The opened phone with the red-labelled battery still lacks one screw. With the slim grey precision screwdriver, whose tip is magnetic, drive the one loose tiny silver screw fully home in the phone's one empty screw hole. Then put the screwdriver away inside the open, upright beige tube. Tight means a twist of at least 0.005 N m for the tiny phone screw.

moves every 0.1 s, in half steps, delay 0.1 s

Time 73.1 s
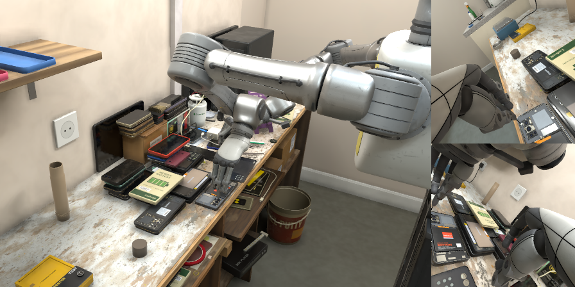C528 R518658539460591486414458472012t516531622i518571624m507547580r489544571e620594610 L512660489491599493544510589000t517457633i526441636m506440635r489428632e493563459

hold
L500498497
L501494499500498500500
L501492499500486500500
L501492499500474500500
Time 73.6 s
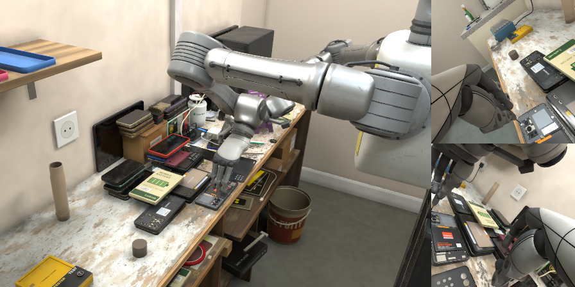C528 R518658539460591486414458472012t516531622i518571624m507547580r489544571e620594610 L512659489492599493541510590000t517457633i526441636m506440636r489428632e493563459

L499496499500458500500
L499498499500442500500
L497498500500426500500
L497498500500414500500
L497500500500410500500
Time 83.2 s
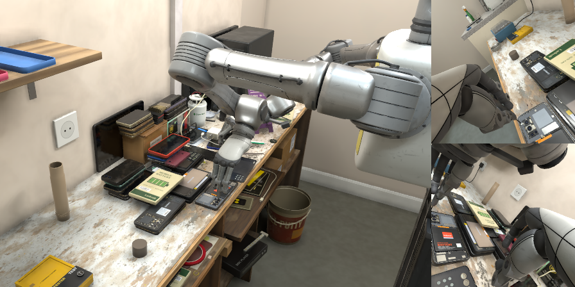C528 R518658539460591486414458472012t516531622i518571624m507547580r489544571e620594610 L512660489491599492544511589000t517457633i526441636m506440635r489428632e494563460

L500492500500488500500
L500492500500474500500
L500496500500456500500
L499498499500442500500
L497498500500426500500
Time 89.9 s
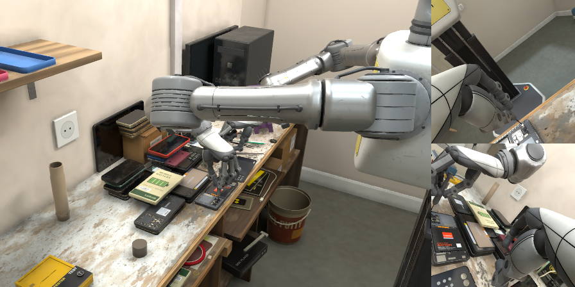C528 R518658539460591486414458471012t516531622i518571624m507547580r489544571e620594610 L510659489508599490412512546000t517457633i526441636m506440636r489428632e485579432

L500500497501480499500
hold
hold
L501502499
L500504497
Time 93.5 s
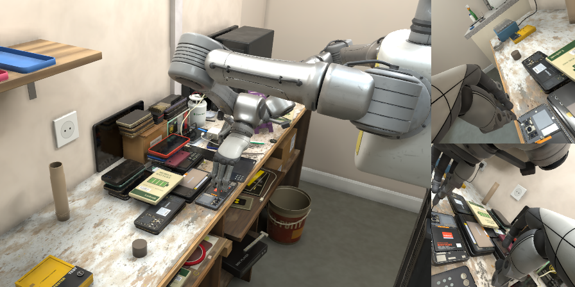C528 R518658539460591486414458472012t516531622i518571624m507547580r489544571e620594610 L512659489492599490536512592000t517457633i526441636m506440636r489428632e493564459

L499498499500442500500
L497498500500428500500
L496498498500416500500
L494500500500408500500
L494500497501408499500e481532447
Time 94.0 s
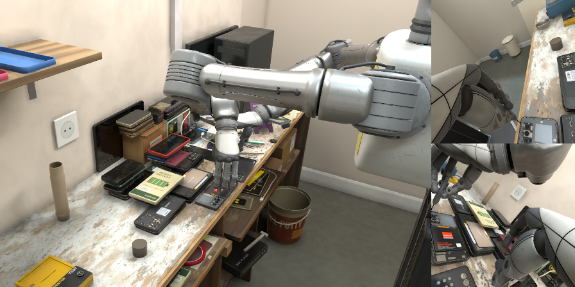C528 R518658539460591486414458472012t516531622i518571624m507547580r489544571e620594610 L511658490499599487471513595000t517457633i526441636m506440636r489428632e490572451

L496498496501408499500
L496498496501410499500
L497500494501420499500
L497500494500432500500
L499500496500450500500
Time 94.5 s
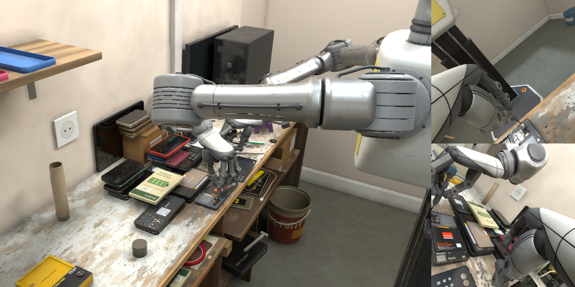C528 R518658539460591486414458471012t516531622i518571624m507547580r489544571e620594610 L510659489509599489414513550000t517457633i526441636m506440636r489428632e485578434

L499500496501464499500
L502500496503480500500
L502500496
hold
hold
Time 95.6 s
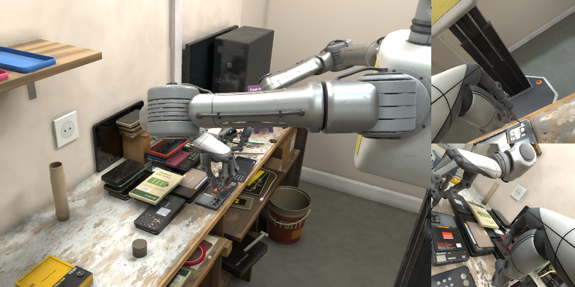C528 R518658539460591486414458471012t516531622i518571624m507547580r489544571e620594610 L510660489510599492407513535000t517457633i526441636m506440636r489428632e485580430

L501502499500526500500
L504500499500536500500
L504502499500546500500
L506502500500554500500
L504500502501558501500
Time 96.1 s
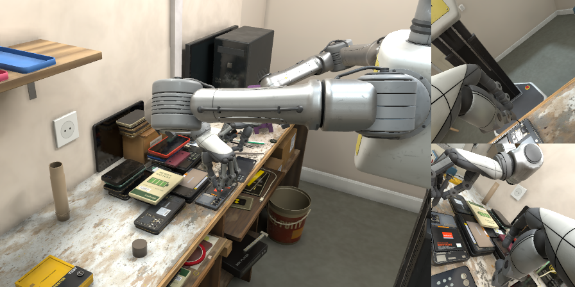C528 R518658539460591486414458472012t516531622i518571624m507547580r489544571e620594610 L510660489508599489422513561000t517457633i526441636m506440636r489428632e487578439

L504500499500560503500
L504502499499560501500
L504500499500558500500
L503500497500558500500
L504500496500558500500
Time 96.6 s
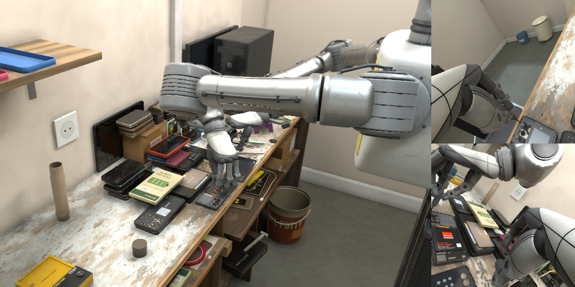C528 R518658539460591486414458472012t516531622i518571624m507547580r489544571e620594610 L511660490501599487463512592000t517457633i526441636m506440636r489428632e490574450

L506500497500558500500e514474536
L506500497501558501500
L504502496500558503500
L504500496500556500500
L502500496500550500500
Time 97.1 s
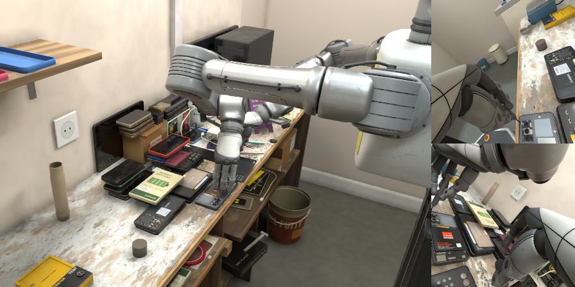C528 R519658539460591486414458472012t516531622i518571624m507547580r489544571e620594610 L512660489494599488515512598000t517457633i526441636m506440635r489428632e493567458

L503500497500542500500
L503500497500530500500
L503500497500522500500
hold
hold
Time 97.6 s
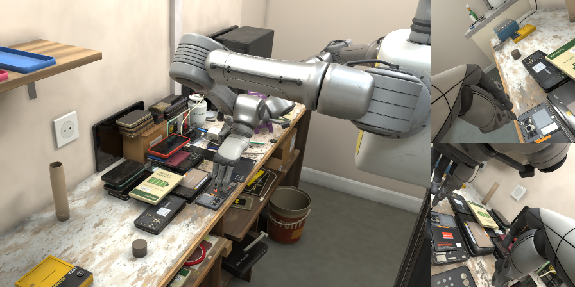C528 R518658539460591486414458472012t516531622i518571624m507547580r489544571e620594610 L512660489491599491544512589000t517457633i526441636m506440635r489428632e494564460

L500500497500500500500
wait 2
L502496496
L502494496500498500500
L500492497500486500500
L500492500501474501500
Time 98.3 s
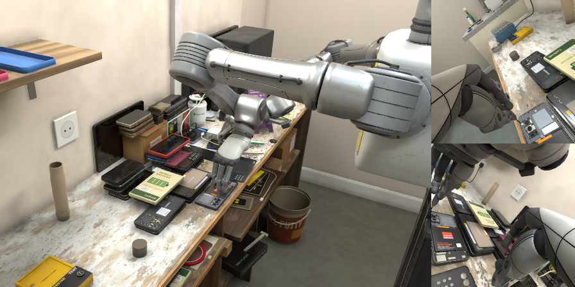C528 R518658539460591486414458472012t516531622i518571624m507547580r489544571e620594610 L512659489491599490543513589000t517457633i526441636m506440636r489428632e494563460

L499496499501458501500
L499498499500444500500
L497498500501426499500
L496500498501414499500
L494500497500408500500
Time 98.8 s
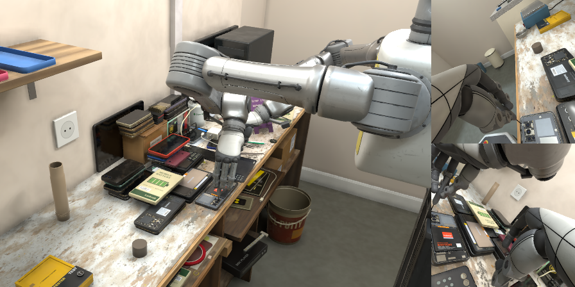C528 R518658539460591486414458472012t516531622i518571624m507547580r489544571e620594610 L512658489496599488495512599000t517457633i526441636m506440636r489428632e491570453

L494498497500408500500
L494498497501408499500
L496498496501408499500
L497500494500418500500
L497500494500434500500
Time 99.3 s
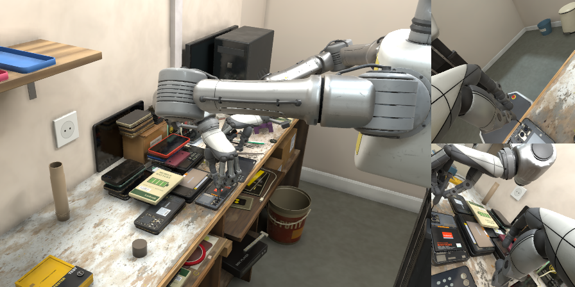C528 R518658539460591486414458472012t516531622i518571624m507547580r489544571e620594610 L511658489507599488424513564000t517457633i526441636m506440636r489428632e486578437

L499500496503450500500e490508452
L502500496503464500500
L502500496501480499500
hold
hold
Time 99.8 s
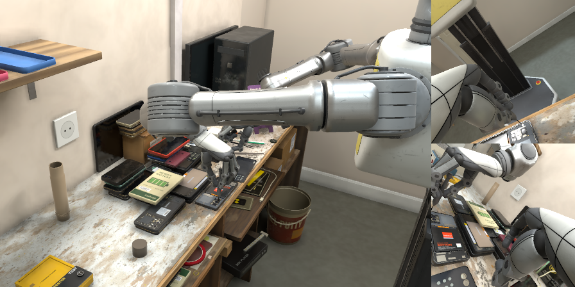C528 R518658539460591486414458471012t516531622i518571624m507547580r489544571e620594610 L510659489511599492407513534000t517457633i526441636m506440636r489428632e484579429

hold
L500500497
L500504497
hold
L501502499
hold
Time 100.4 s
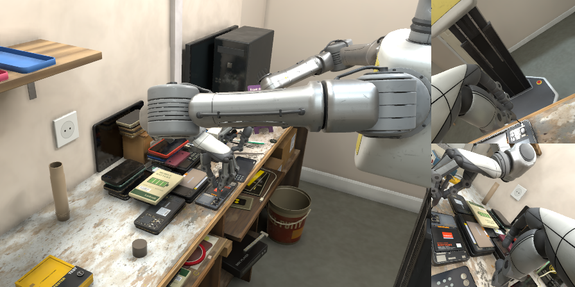C528 R518658539460591486414458471012t516531622i518571624m507547580r489544571e620594610 L510660489511599492407513535000t517457633i526441636m506440636r489428632e485580429

L501502499
L501502499501508501500
L501502499500516500500
L501502499499526501500
L503502500499536501500
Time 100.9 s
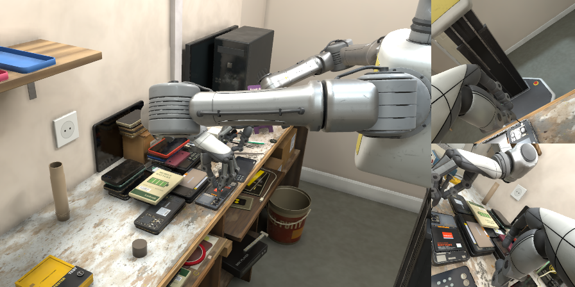C528 R518658539460591486414458472012t516531622i518571624m507547580r489544571e620594610 L510660489510599491411513544000t517457633i526441636m506440635r489428632e485580432

L504502499500546500500
L506500500500554500500
L504500499501558501500
L504502499501560501500
L504502499500560500500
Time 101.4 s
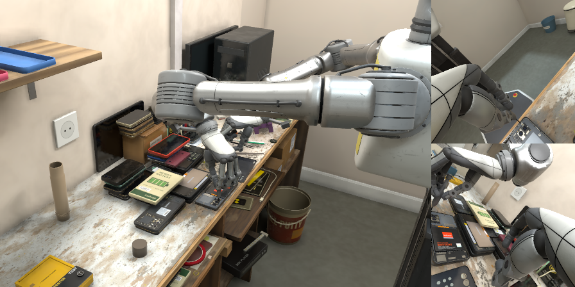C528 R518658539460591486414458472012t516531622i518571624m507547580r489544571e620594610 L511660489504599488441512580000t517457633i526441636m506440635r489428632e488576444

L506500497500560500500
L504500496499558501500
L504500496499558501500
L504500499500558500500
L506500497501558501500
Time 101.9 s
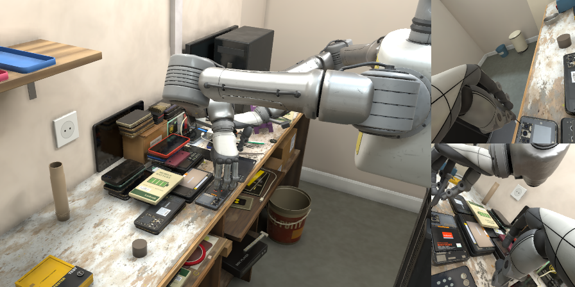C528 R518658539460591486414458472012t516531622i518571624m507547580r489544571e620594610 L511660489498599487489512599000t517457633i526441636m506440635r489428632e491571454

L504502496501558501500
L504500496500556500500
L504500496500550500500
L503500497500542500500
L503500497500530500500
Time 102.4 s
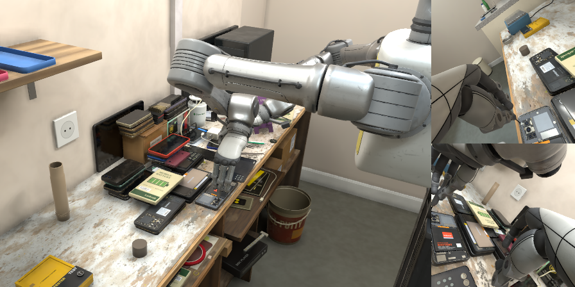C528 R518658539460591486414458472012t516531622i518571624m507547580r489544571e620594610 L512660489492599490535512593000t517457633i526441636m506440635r489428632e493565459

L502500496500522500500
hold
hold
hold
L501498499
L500494497
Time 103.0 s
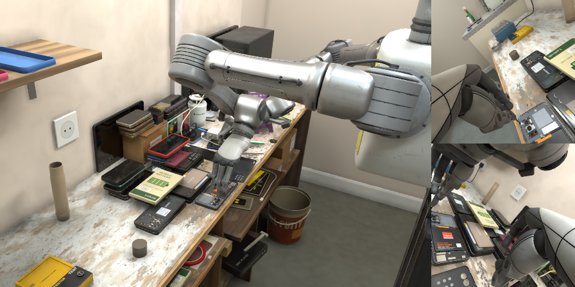C528 R518658539460591486414458472012t516531622i518571624m507547580r489544571e620594610 L512660489492599491544512589000t517457633i526441636m506440636r489428632e494564460

L500492497501488501500
L499492499500474500500
L500496500500458500500
L499498501500444500500e495520488
L497498500500426500500
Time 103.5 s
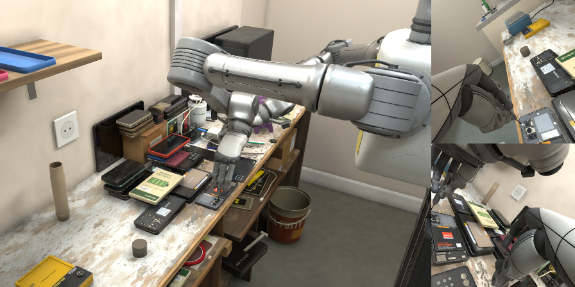C528 R518658539460591486414458472012t516531622i518571624m507547580r489544571e620594610 L512659489494599489518512598000t517457633i526441636m506440636r489428632e493566457

L496498498500414500500
L494500497500410500500
L494498497501408499500
L496498496503406500500
L496498496501408501500
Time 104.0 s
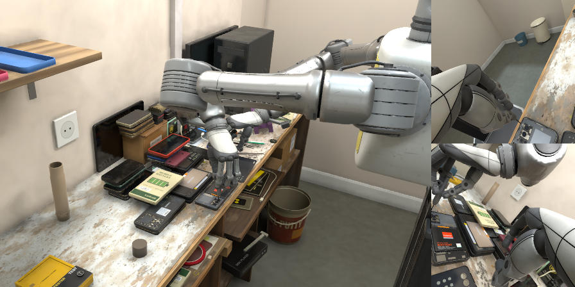C528 R518658539460591486414458472012t516531622i518571624m507547580r489544571e620594610 L511658490504599488441512580000t517457633i526441636m506440636r489428632e488575444

L497500494500420500500
L497500494501434499500
L499500496501450499500
L499500496501464499500
L502500496501480499500
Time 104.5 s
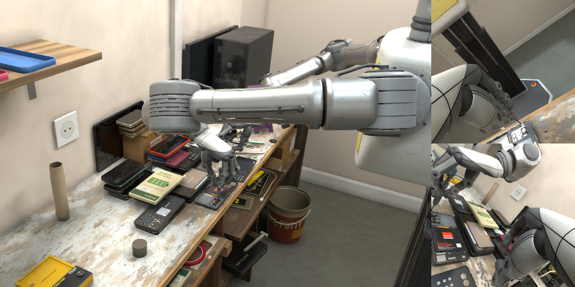C528 R518658539460591486414458472012t516531622i518571624m507547580r489544571e620594610 L510659489510599491408513537000t517457633i526441636m506440636r489428632e485579430

hold
hold
hold
L500500497
L499500496
hold
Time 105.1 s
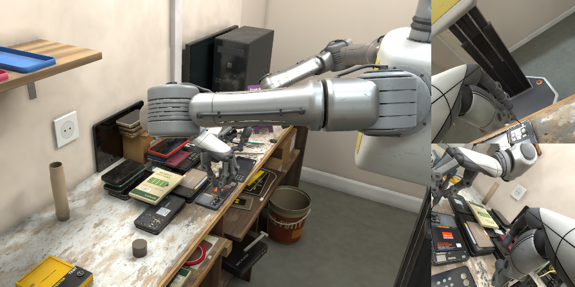C528 R518658539460591486414458471012t516531622i518571624m507547580r489544571e620594610 L510659489511599492407513535000t517457633i526441636m506440636r489428632e485580429

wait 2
L501502499
L501506499
hold
L501502499
L501502499501508501500
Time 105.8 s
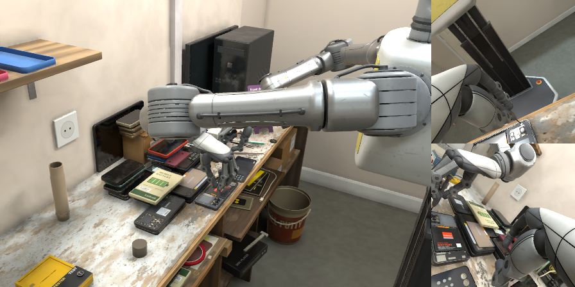C528 R518658539460591486414458472012t516531622i518571624m507547580r489544571e620594610 L510660489511599492407513535000t517457633i526441636m506440636r489428632e485580429

L503502497501516501500
L503500497501526501500
L503500497503536500500
L503502500503548500500
L503502500500554500500
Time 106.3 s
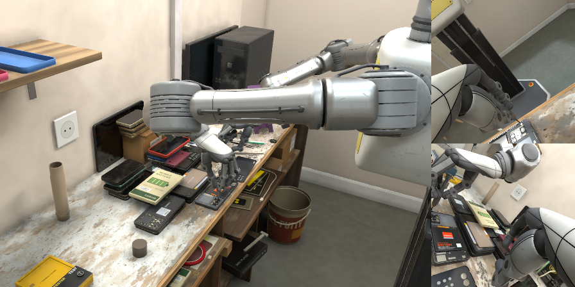C528 R518658539460591486414458472012t516531622i518571624m507547580r489544571e620594610 L510660489508599492417512554000t517457633i526441636m506440636r489428632e486579435

L504500499499558501500
L504500499500560500500
L504502499501560501500
L504502499501558501500
L504500499500558500500
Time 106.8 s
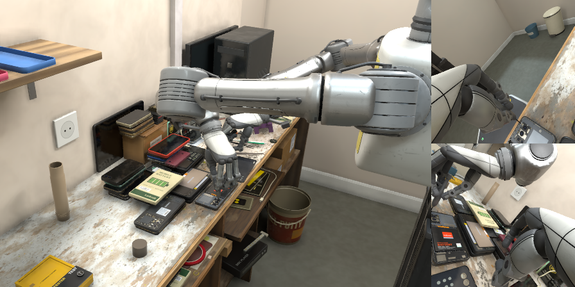C528 R518658539460591486414458472012t516531622i518571624m507547580r489544571e620594610 L511660489503599489454511588000t517457633i526441636m506440635r489428632e489575447

L504500499499560501500e515476546
L503502497499560501500
L506502497500560500500
L504500496500558500500
L504500496501558501500
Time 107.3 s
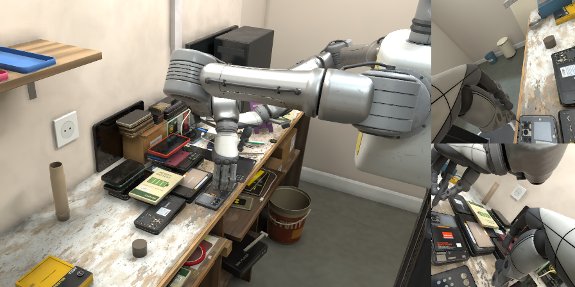C528 R519658539460591486414458472012t516531622i518571624m507547580r489544571e620594610 L511660489497599489504511599000t517457633i526441636m506440635r489428632e492568455

L503502497500552500500
L503500497500542500500
L503500497500532500500
L503502497500522500500
L501502499500512500500
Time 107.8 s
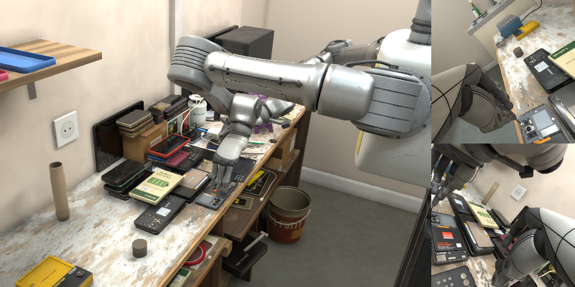C528 R518658539460591486414458472012t516531622i518571624m507547580r489544571e620594610 L512660489493599491541511590000t517457633i526441636m506440635r489428632e493564459

hold
hold
hold
L502496496
L502492496
L502492496500488500500
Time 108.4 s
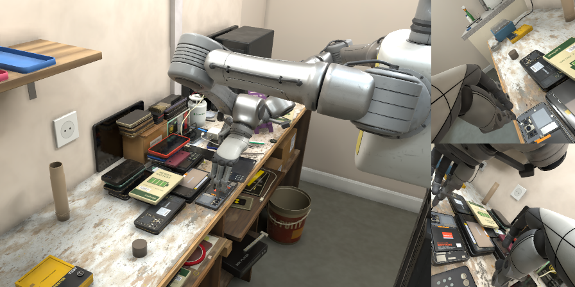C528 R518658539460591486414458472012t516531622i518571624m507547580r489544571e620594610 L511660489493599491544511589000t517457633i526441636m506440636r489428632e493563459

L501494499501474501500
L500496500501458501500
L499498499500442500500
L496498498500426500500
L496500498500414500500
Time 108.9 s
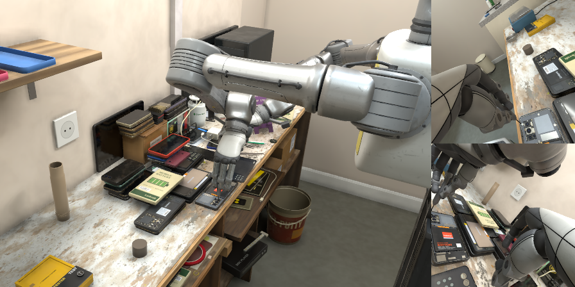C528 R518658539460591486414458472012t516531622i518571624m507547580r489544571e620594610 L511659489496599489510511599000t517457633i526441636m506440636r489428632e491568455

L496498498500410500500
L497498497500408500500
L497498497501408501500
L497500494501410501500
L497500494501420499500e484518436
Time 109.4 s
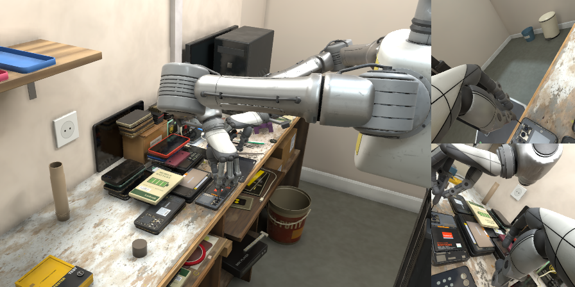C528 R518658539460591486414458472012t516531622i518571624m507547580r489544571e620594610 L511658489504599488435511575000t517457633i526441636m506440636r489428632e487577440

L499500496501434499500
L500500497503450500500
L502502496503464500500
L500500497500480500500
hold
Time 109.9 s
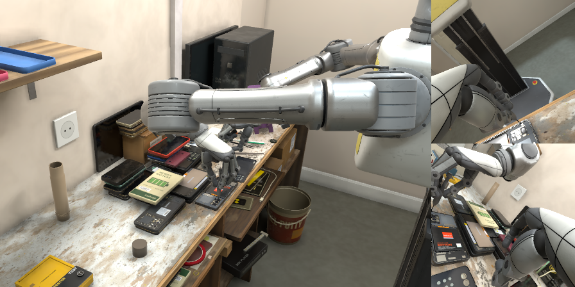C528 R518658539460591486414458472012t516531622i518571624m507547580r489544571e620594610 L510659489509599492407511536000t517457633i526441636m506440636r489428632e484579429

hold
hold
hold
L502502496
L502504496
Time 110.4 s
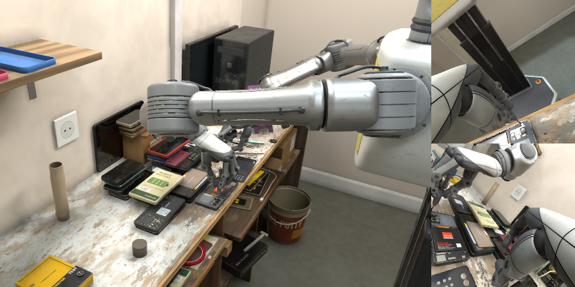C528 R518658539460591486414458471012t516531622i518571624m507547580r489544571e620594610 L510659489509599492407511535000t517457633i526441636m506440636r489428632e484579429

L500504497
L501502499
L501502499500506500500
L501502499500514500500
L501502499500524500500
